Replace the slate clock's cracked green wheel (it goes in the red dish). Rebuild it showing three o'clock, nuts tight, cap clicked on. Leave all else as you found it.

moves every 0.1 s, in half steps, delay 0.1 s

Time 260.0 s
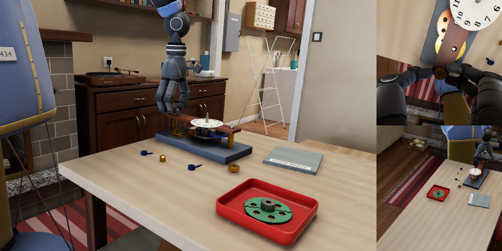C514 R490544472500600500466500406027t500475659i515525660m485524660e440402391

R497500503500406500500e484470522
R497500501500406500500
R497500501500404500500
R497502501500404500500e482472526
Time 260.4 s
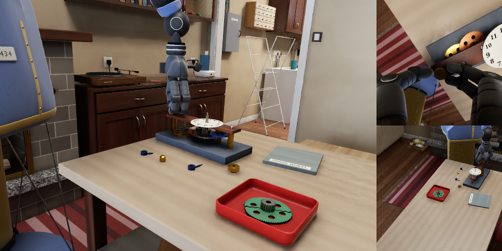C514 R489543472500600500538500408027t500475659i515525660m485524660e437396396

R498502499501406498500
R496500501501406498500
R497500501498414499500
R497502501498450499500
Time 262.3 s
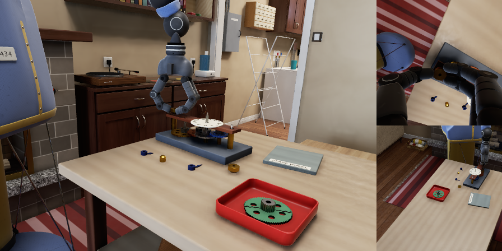C514 R489544472500600500595500470018t500478658i515517660m485520660e432389404

R497500501500524500500e500502494
R499500502500548500500t500504498e509516475
R499500504500572500500e525542447
R499500502500590500500t500504498i500496498m500495498
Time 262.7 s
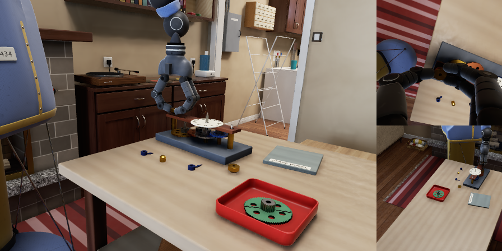C514 R489544472500600500588500452017t500479658i515517659m485520660e433390402

R499500502500598500500t500505498i500495498m500494498
R499500504500598500500t500506497
R499502502500598500500e513526475
R499502502500598500500
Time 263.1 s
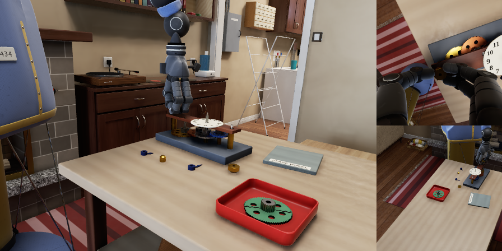C514 R489544472500600500533500406015t500480658i515516659m485518660e439399392

R499500502500598500500
R499500502500598500500m500495497e510526478
R499502502500598500500
R499500502500598500500e511524481
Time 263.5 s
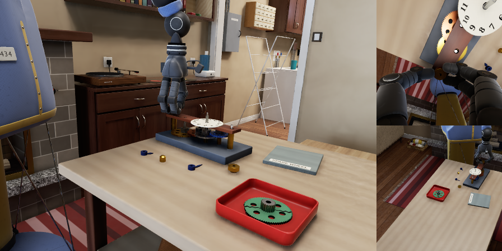C514 R490544472500600500468500405015t500480658i515516659m485518660e441406387

R499500502500598500500
R499500502500596500500
R499500502500594500500e508522484
R499500502500594500500
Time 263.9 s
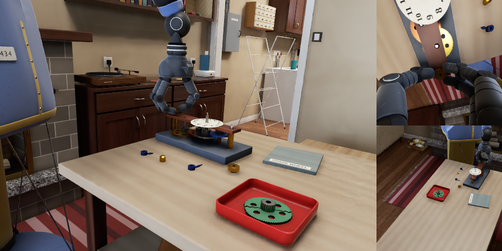C514 R490544472500600500412500453015t500480658i515516659m485518659e444412383

R499500502500594500500
R499500502500592500500e507522487
R499500502500592500500
R499500502500590500500e501504496
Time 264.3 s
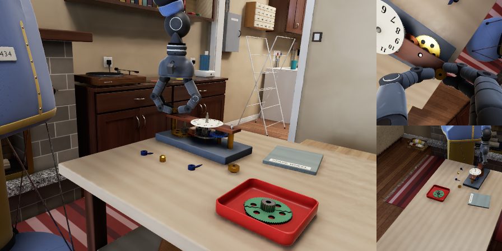C514 R490544471500600500405500532015t500480658i515516659m485518659e446418380

R499502502500588500500
R499500502500588500500e505512493
R499500502500592500500
R499500502500594500500e506520489
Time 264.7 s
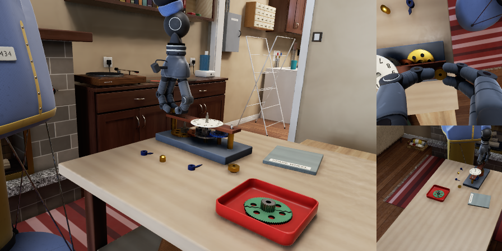C514 R490544471500600500447500585015t500480658i515516659m485518659e447420378

R499500502500594500500
R499500502500594500500e506520489
R499500502502594501500
R499500502502594501500e504520489
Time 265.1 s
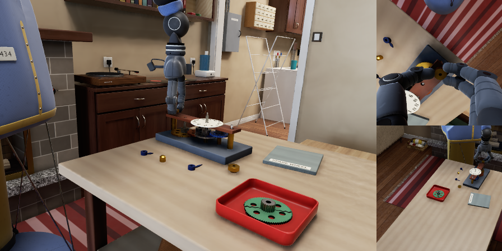C514 R489544471500600500508500600015t500480658i515516659m485518659e449426376

R499500502500594500500
R499500502500594500500
R499502502502594501500e505518493
R499500502499592502500
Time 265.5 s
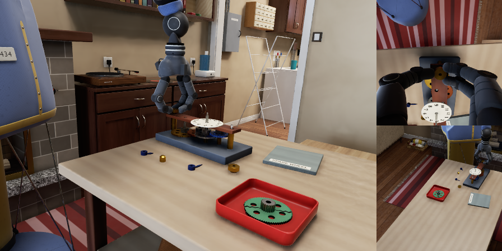C514 R489544471500600500578500562015t500480658i515516659m485518659e451431374

R499500502499568502500
R500502500500530500500
R500500500
hold
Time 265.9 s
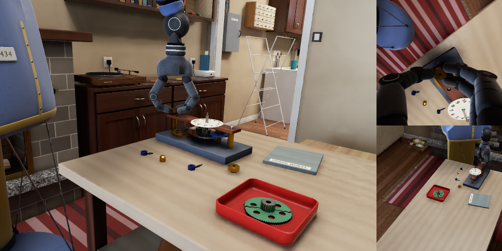C514 R489544472500600500598500518015t500480658i515516659m485518659e452434373

Rt500505498
Rt500502499i500498499m500498499e494488498
R500500500500498500500t500499500i500501500m500501500e491478501
R499500502500490500500t500499500i500502500m500502500e487466506
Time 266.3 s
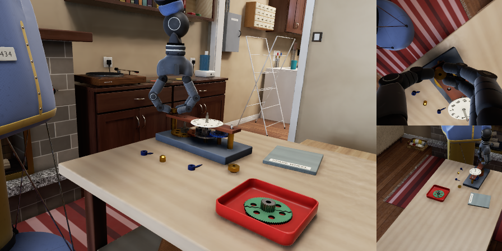C514 R489544472500600500598500518016t500479658i515516659m485518659e452433373

R499500502500478500500t500498500i500503500m500503500e488466509
R501502503500454500500t500496500i500504500m500504500
R499502502500424500500e490478503
R500500500500408500500
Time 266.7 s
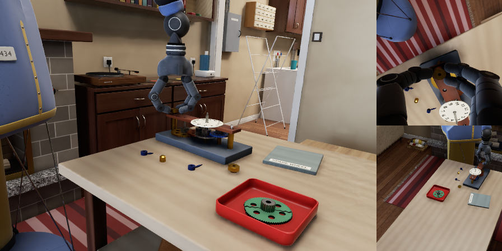C514 R489544472500600500593500536021t500476658i515519660m485521659e450428375

R500498500500406500500i500502500e488472509
R499502502500404500500i500503500
R499502502499404497500m500501500e490472511
R500502500498406499500m500501501
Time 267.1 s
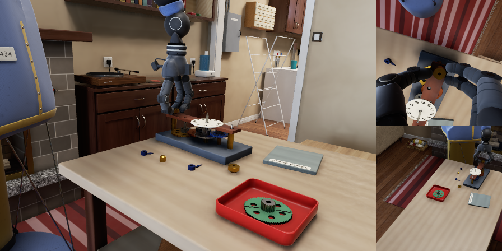C514 R489544472500600500538500593026t500474658i515523660m485523659e448422377

R499500502500410500500
R501500503500414500500e496492501
R499500502500414500500
R499502504498410499500
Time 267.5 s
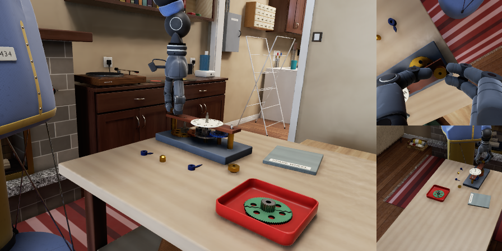C514 R490544471500600500470500595027t500474658i515524660m485524660e447418379

R501500504498406499500e488472515
R501500504500404500500
R499500504500404500500e487470512
R499502502501404498500
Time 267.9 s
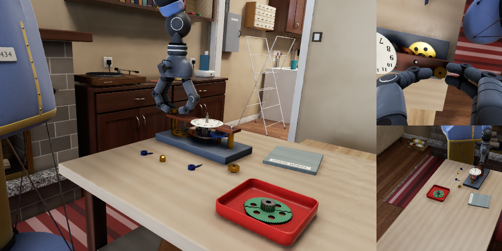C514 R490544472500600500419500559027t500474658i515524660m485524660e445414382

R499500504501406498500e486470516
R499500504498406499500
R499498504498404499500
R499502504500404500500e487472519
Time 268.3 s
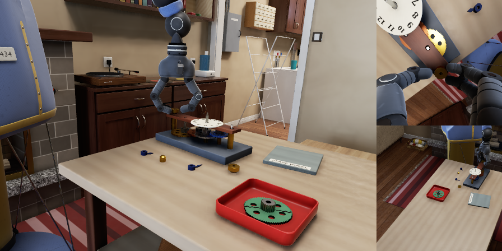C514 R490544472500600500402500480027t500474658i515524660m485524660e442407387

R499502504500406500500
R497500503501406498500
R497500503501404498500e483472519
R497500503498404499500
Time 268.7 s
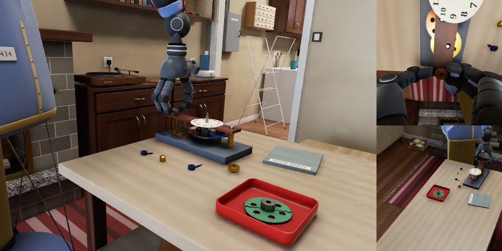C514 R490544472500600500434500425027t500474658i515524660m485524660e440402391

R497500503498406499500
R497500503500406500500e484472520
R496502501500404500500
R497500501500404500500
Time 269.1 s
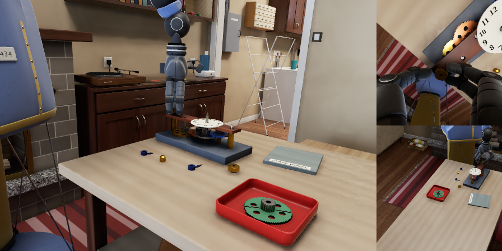C514 R490544472500600500511500401027t500474658i515524660m485524660e437395397

R497500501500406500500e482474526
R497502501500406500500
R497500501501404498500
R496500501500404500500e480474531
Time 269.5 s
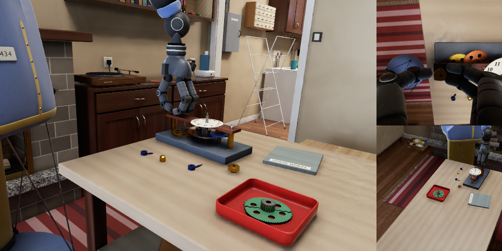C514 R489544472500600500575500434027t500474658i515524660m485524660e433390403

R497500501498428499500
R499500504498466499500
R500502500500492500500
hold
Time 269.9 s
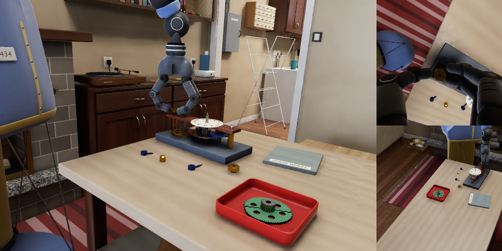C514 R489544472500600500596500472027t500474658i515524660m485524660e431386409

R497500501
hold
hold
R498500506
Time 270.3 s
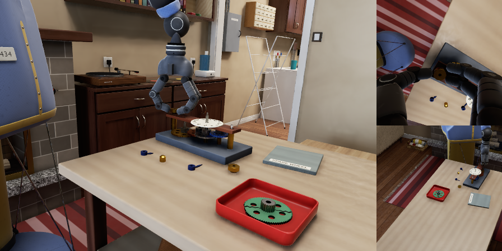C514 R489544472500600500596500472027t500474658i515524660m485524660e430386408

hold
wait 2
R498500499t500506500i500495500m500495500
R499500497
Rm500495500
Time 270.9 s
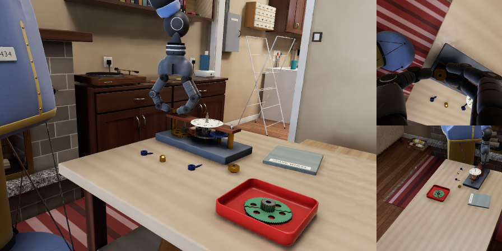C514 R489544472500600500596500472025t500475658i515523660m485523660e430386409

R499502502t500498500i500495500m500499500
Ri500495500
R499502502500504500500i500495500m500500499
R499502502500522500500t500502499i500500499m500498499e507512479
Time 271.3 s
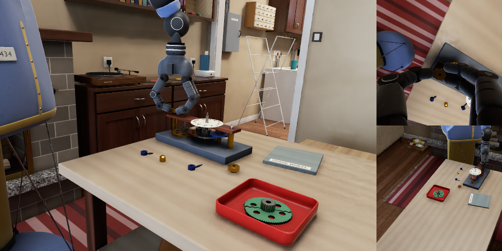C514 R489543472500600500596500472020t500476658i515517660m485520660e430386408

R499502504500544500500t500505498i500499498m500496498e524538445
R497502501500568500500t500506498i500498498m500495498e539562420
R499502502500586500500t500506498i500496498m500494497
R499500504500596500500m500494498
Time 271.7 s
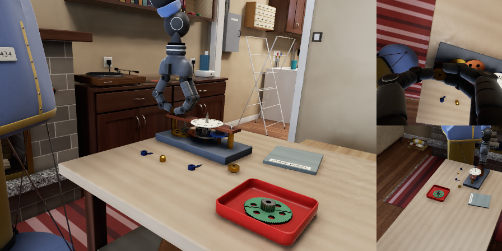C514 R489544472500600500582500442017t500478657i515516659m485520660e435394398

R501500504500598500500
R501500504500598500500t500506498i500495499m500494498
R501500503500598500500e511524481
R501502503500598500500i500495498
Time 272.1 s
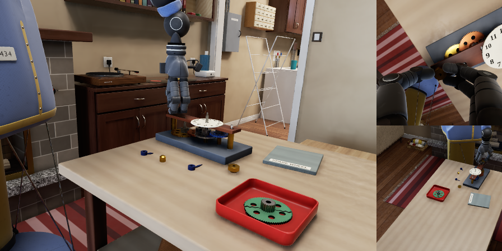C514 R490544472500600501521500402015t500479658i515516659m485518660e440402390

R501502504500596500500
R501502503500594500500e512524483
R501502503500594500500
R501502503500594500500
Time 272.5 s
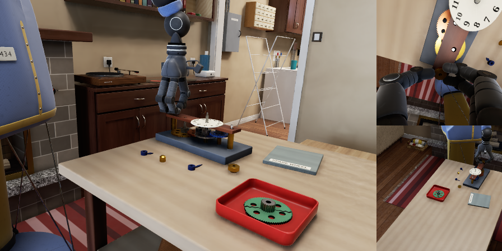C514 R490544472500600500457500410015t500480658i515516659m485518660e442407386

R501500503500594500500e509524486
R501502503500594500500
R501502504500594500500e509522486
R501502503500594500500
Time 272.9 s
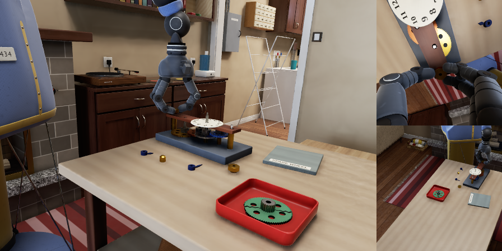C514 R490544472500600500405500470015t500480658i515516659m485519660e445414382

R499502502500590500500
R499502502500588500500e506518489
R501502504502588501500e500500500
R501502504500590500500
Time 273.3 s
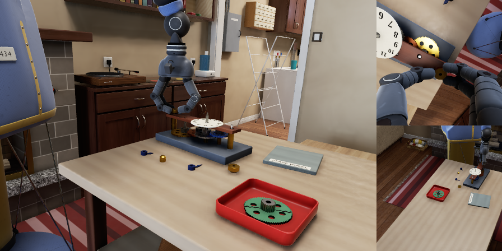C514 R490544471500600500408500539015t500480658i515516659m485519660e447419379

R499502504499594502500e506518489
R501502503501594503500
R501502503500594500500e506520489
R501502503500594500500
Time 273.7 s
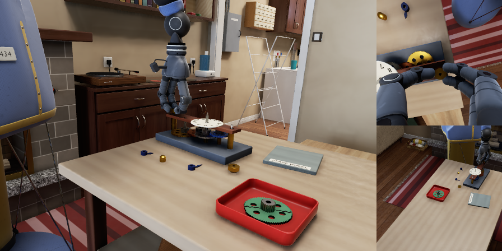C514 R490544471500600500456500590015t500480658i515516659m485518660e448423377

R501500504500594500500
R501502503500594500500e506518494
R501502503500594500500
R501500503500594500500
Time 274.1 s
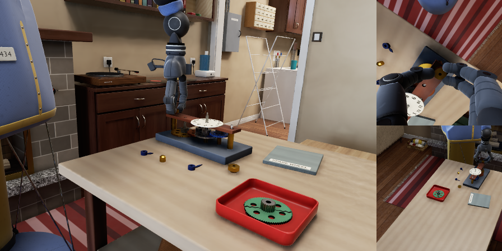C514 R489544471500600500527500596015t500480658i515516659m485517660e450427375

R501502503502594501500e505518493
R501502503502594501500
R501500503500594500500
R501502503499582502500e505516498
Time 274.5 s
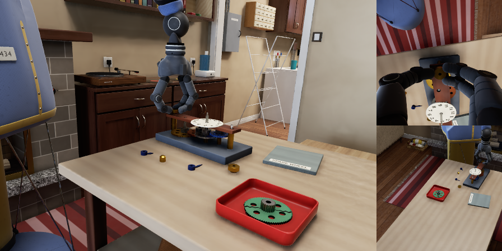C514 R489544472500600500584500554015t500479658i515516659m485517659e451432373

R499502502499546502500
R499500502500514500500
hold
hold
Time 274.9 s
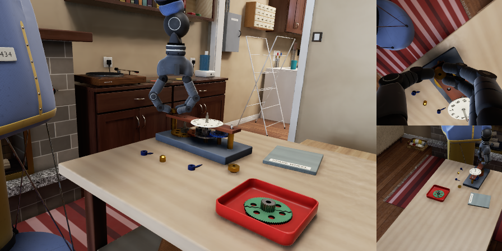C514 R489544472500600500598500517015t500479658i515515659m485517659e452435373

R500502500500498500500t500504498i500498499m500497499e496486501
R500502500500494500500t500501500i500499500m500499500e492474506
R499500502500484500500t500499500i500501500m500501500e488464511
R501502503500470500500t500498500i500502500m500503500
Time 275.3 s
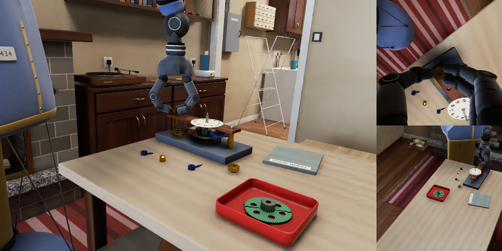C514 R489544472500600500598500519015t500479658i515516659m485517660e451432374

R501502503500442500500t500496500i500504500m500504500e490476503
R500502500500416500500t500496500i500504500m500504500
R499500502500406500500i500504500m500503500e489472507
R499500502500406500500i500502500
